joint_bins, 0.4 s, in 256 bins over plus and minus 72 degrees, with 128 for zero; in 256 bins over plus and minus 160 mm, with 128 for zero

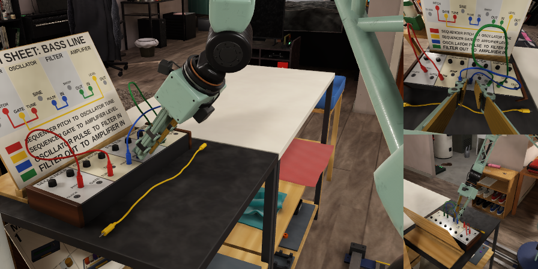R joints -33 47 114 -77 -32 29, 634 593 906, 5 64 -77, 100 -7 0, 25. Torso joints 155. Camera -61 94 1298, 82 42 -40, 45 -90 -2

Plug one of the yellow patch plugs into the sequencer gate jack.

117 117 136 164 158 121 36 128
